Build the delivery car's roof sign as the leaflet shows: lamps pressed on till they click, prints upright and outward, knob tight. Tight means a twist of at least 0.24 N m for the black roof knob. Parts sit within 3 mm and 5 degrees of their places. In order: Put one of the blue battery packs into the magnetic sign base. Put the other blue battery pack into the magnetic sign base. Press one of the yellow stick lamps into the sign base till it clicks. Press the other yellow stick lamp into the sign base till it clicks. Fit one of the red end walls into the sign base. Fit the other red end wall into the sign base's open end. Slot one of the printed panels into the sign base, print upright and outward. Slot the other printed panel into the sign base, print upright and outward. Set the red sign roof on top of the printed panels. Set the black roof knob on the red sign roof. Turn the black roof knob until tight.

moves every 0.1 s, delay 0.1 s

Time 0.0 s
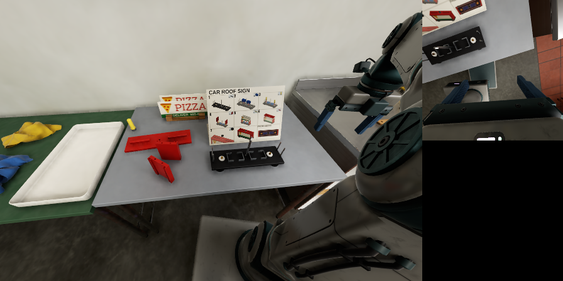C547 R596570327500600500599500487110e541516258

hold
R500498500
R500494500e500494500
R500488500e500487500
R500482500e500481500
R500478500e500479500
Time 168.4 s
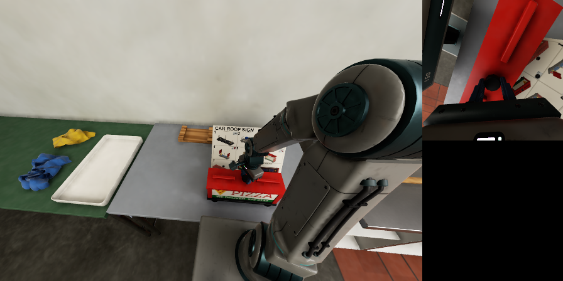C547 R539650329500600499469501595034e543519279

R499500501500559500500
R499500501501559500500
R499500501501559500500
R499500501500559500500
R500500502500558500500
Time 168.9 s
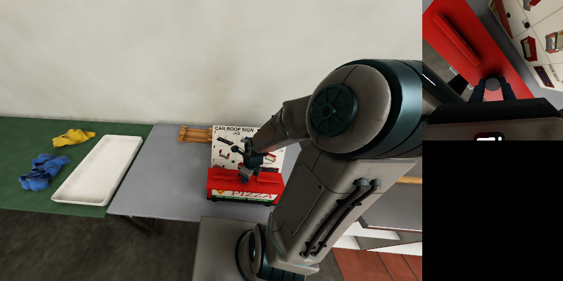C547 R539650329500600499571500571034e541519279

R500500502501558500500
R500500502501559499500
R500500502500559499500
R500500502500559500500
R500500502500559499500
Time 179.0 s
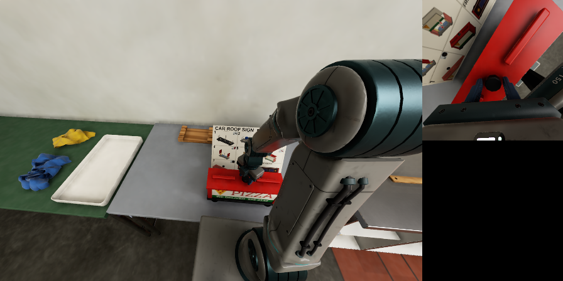C547 R540651329500600500564500423045e538519280

R500500500500441500500
R500500500500442500500
R500500500500442500500
R500500500499441500500
R500500500499441500500
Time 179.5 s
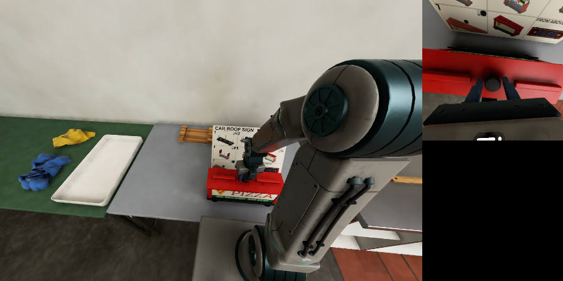C547 R539651329500600500598500521045e540519279

R500500500500441500500
R500500500500441500500
R500500499500442500500
R500500500500442500500
R500500500500441500500
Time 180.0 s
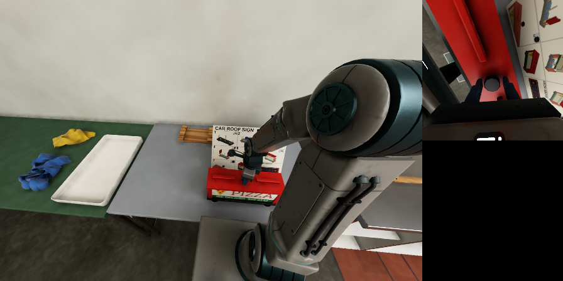C547 R539651329500600499525501597045e542519280

R500500500500441500500
R500500499500442500500
R500500499500442501500
R501499500500447500460e509501500
R501500500500468500460
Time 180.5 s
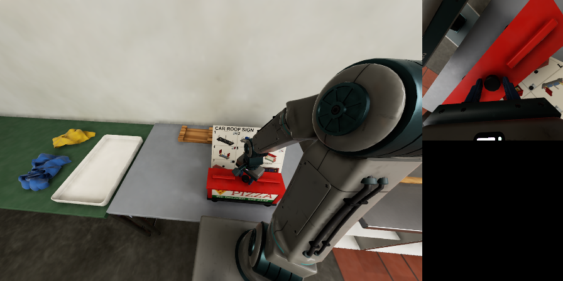C547 R539651329500600500426500567045e545519280

R500500500500489500463
hold
R500500500500506500500
R500500500500527500500
R500500500500548500500
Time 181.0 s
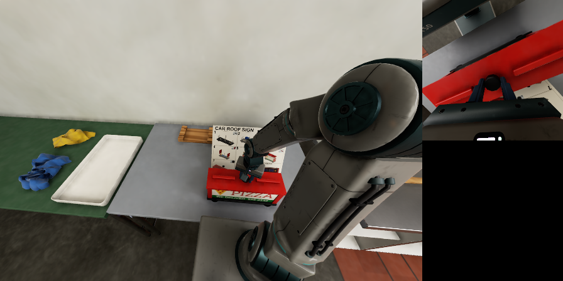C547 R539651329500600500411500546034e546519280

R500500501500557500500
R500500501500558500500
R499500501500559500500
R499500501500559500500
R499500501500559500500
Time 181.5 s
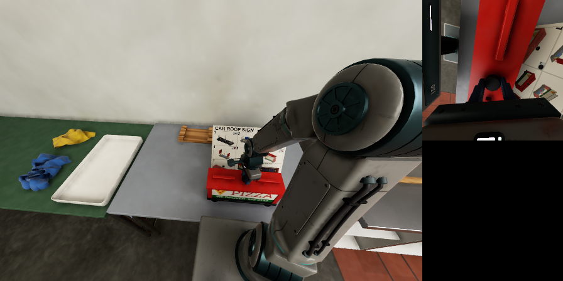C547 R539651329500600499491501600034e544519280

R499500501500559500500
R500500501500558500500
R500500502500558499500
R500500502500559499500
R500500502501559499500
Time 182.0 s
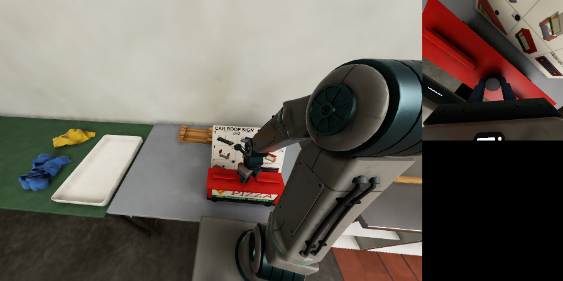C547 R539651329500600499589501545034e541519280

R500500502501559499500
R500500502501559499500
R500500502500559499500
R500500502500558499500
R500500502500558499500
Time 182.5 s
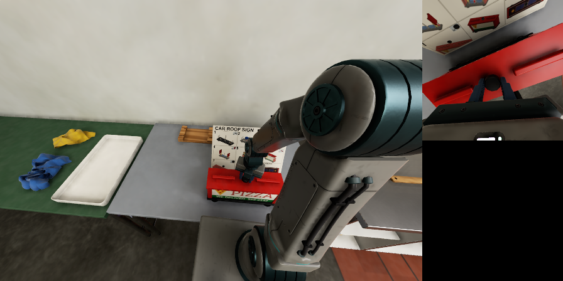C547 R539651329500600499586500450034e540519280

R501500501500559499500
R501500501500559499500
R501500501500559499500
R501500501500559500500
R500500501500559500500
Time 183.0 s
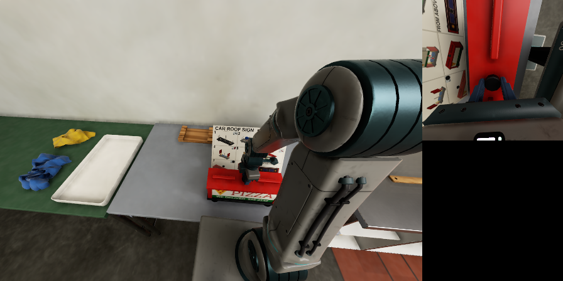C547 R540651329500600500484500401034e537519280

R500500501500558500500
R500500501500558500500
R500500501500559500500
R500500500500554500500
R500500500500532500500
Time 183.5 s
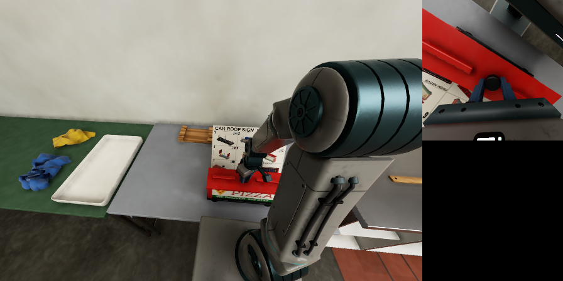C547 R539651329500600500409500458034e535519280

R500500500500511500500
hold
hold
R500500500500500500511
hold
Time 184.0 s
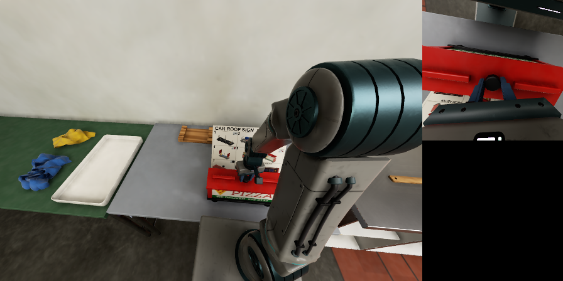C547 R539651329500600500401500486034e535519280

hold
hold
R500500500500494500500
R500500500500473500500
R500500500500452500500
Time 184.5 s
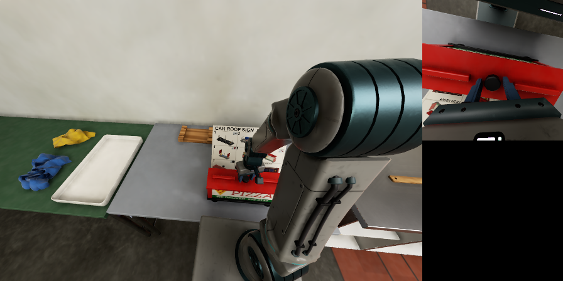C547 R539651329500600500402500478045e535519280

R501500500500442500500
R501500500500440500500
R501500500500441500500
R500500500500441500500
R500500501499441500500
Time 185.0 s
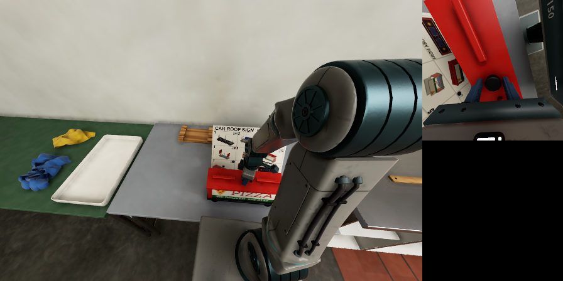C547 R540651329500600500483500401045e537519280

R500500501499441500500
R500500500500440500500
R500500500500440500500
R500500500500441500500
R500500500500441501500
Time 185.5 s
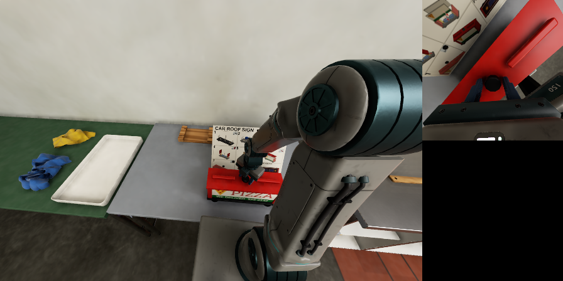C547 R540651329501600500581499441045e539519280

R500500500500441500500
R500500500500441500500
R500500500499440500500
R500500500499440500500
R500500500500441500500
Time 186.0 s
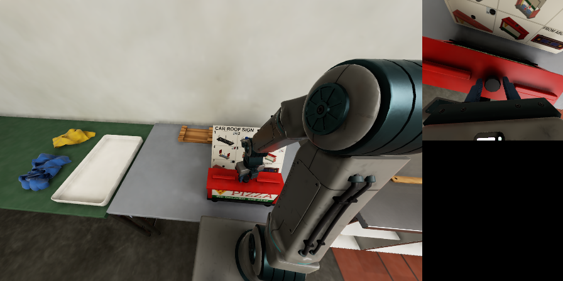C547 R540651329500600499593500536045e541519280

R500500500500441500500
R500500500500441500500
R500499500500446500460
R500499500500468500460
R500500499500489500460
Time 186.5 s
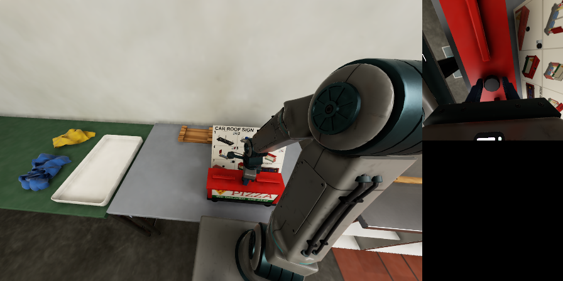C547 R539651329500600499517501599035e543519280

R501500501500498500490
R501500501500505500490
R501500501501526500490
R500500501501546500500
R500500501501555500500
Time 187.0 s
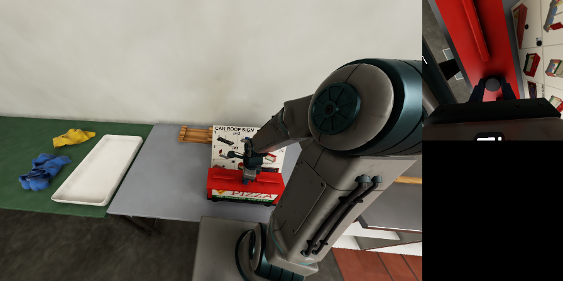C547 R539651329500600499537501593035e543519280

R500500501501556500500
R501500501501556500500
R501500501501556499500
R501500501500555499500
R501500501500555499500
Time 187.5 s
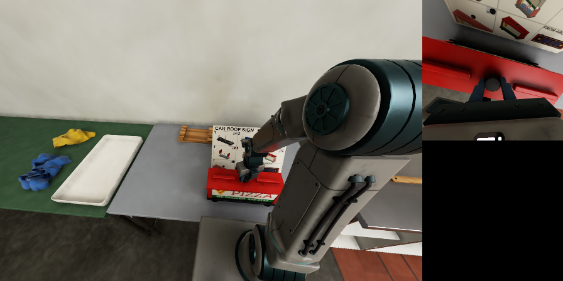C547 R539651329500600499599501515035e541519280

R500500501500555499500
R500500501500555499500
R500500501500556499500
R500500501500553499500
R500500501500541499500
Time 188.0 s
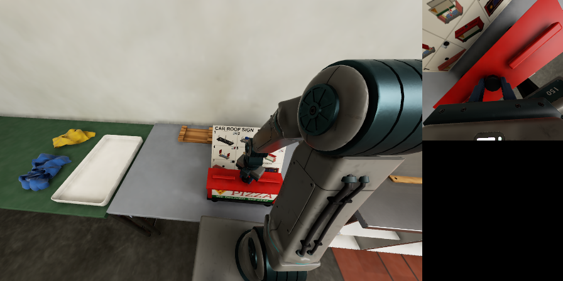C547 R539651329499600500564500423035e539519280

R500500501500529499500
R500500501499524500500
R500500501499524500500
R500500501500524500500
R500500501500523500500
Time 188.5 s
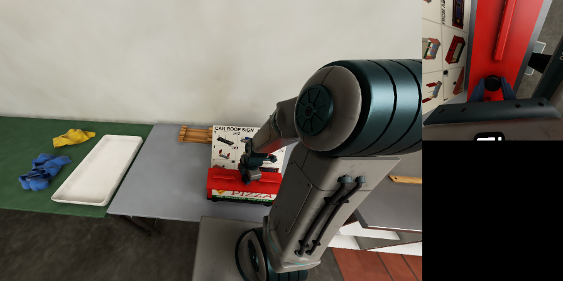C547 R540651329500600500515500401035e538519280

R500500501499523500500
R500500501499524500500
R500500501499524500500
R500500501499523500500
R500500500500494500500
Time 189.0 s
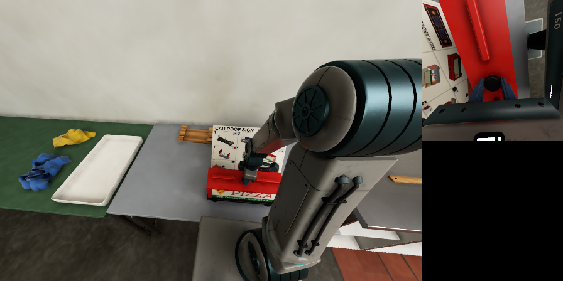C547 R540651329500600500469500405035e537519280

hold
hold
hold
hold
R500500500500508500500
R500500500500516500500
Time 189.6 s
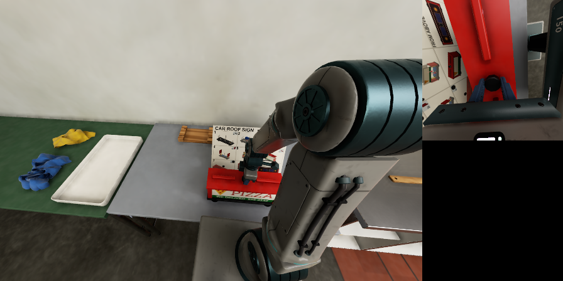C547 R540651329500600500481500402034e537519280

R500500500500514500500
hold
hold
R500500500500503500518
hold
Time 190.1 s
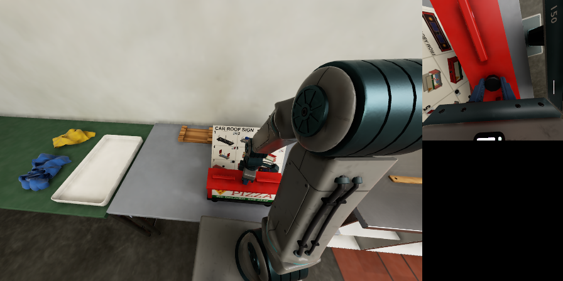C547 R540651328500600500469500405034e537519280

hold
hold
R500499500
R500492500
R500483500
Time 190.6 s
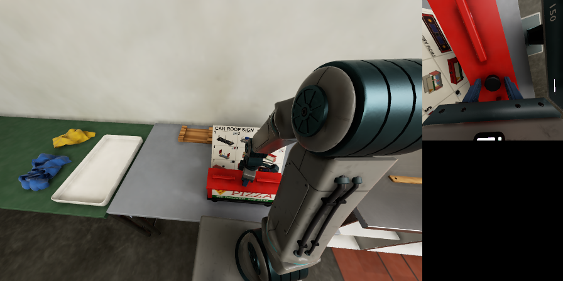C547 R540651328500600500466500406052e537519280

R500471500
R500461500
R500455500
R501456500
R501466500
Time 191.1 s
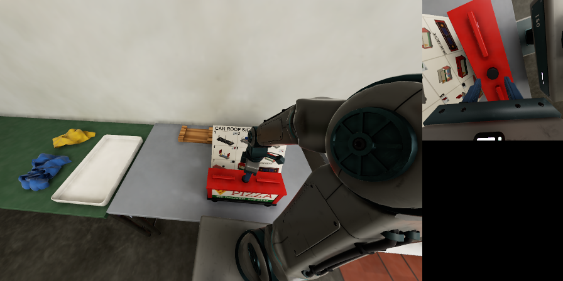C547 R540634329500600500466500406052e540516263

R500478500
R500490501
R500497500
R500500500
hold
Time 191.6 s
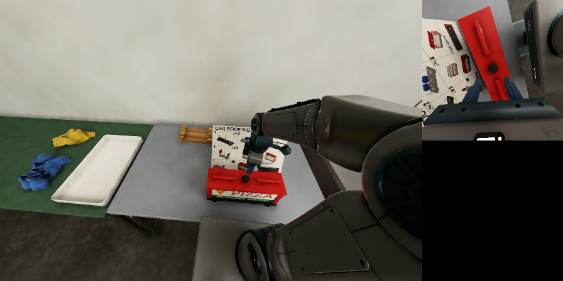C547 R540624329500600500466500406052e541516255

hold
hold
hold
hold
hold
